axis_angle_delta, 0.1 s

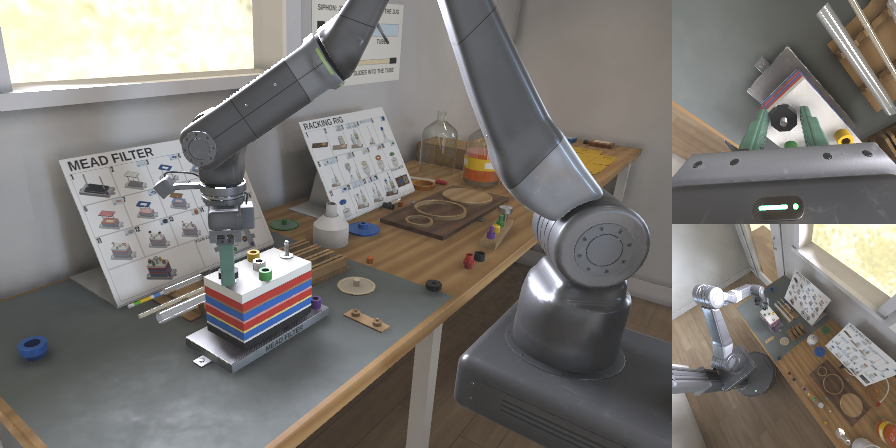R 524 248 142, 0 0 -100, 78 -63 0, 39. Base. Camera -87 732 522, 58 -73 -36, -77 -63 3

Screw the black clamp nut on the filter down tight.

position: 0.0 0.0 0.0; rotation: 0.00 0.00 1.00 26.1
base: 0.0 0.0 0.0
